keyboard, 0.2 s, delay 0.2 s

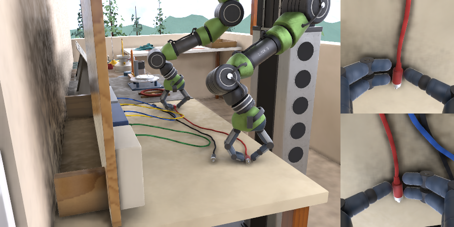R 9 395 1346, 0 100 9, -99 1 -11, 15, tips 0 -16 129, 12 15 130, -12 16 131. L 203 394 813, -1 100 -9, 99 -1 -13, 17, tips 0 18 130, 12 -16 130, -12 -16 131. Base. Camera 395, -1 30 95, 100 3 0

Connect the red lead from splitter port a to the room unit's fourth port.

R> x8 thumb 0 -3 1 index 0 -1 0 middle 0 4 0 L> x17 thumb 0 -2 0 index 0 3 0 middle 0 1 0
